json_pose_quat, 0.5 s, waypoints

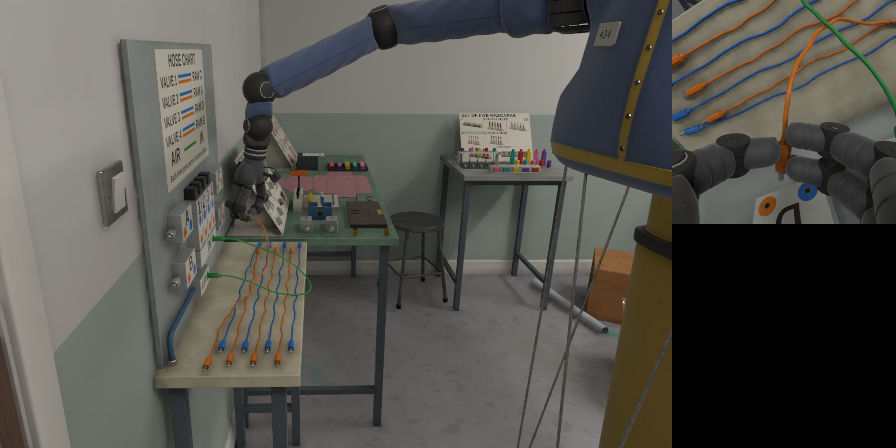R 786 -638 154, 15 -8 -99, 66 75 4, 3, tips 0 -14 159, 15 10 160, -15 13 161. Base. Camera 870 773 606, -22 -92 -32, -97 23 1
{"arm": {"position": [0.786, -0.638, 0.154], "rotation": [0.082, 0.356, 0.931, -0.009], "gripper": 0.003, "thumb": [0.000, -0.014, 0.159], "index": [0.015, 0.010, 0.160], "middle": [-0.015, 0.013, 0.161]}, "base": [0.000, 0.000, 0.000]}

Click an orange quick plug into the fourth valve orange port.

{"arm": {"position": [0.802, -0.584, 0.169], "rotation": [0.075, 0.172, 0.982, -0.006], "gripper": 0.000, "thumb": [0.000, 0.004, 0.147], "index": [0.015, -0.004, 0.152], "middle": [-0.015, -0.004, 0.151]}}
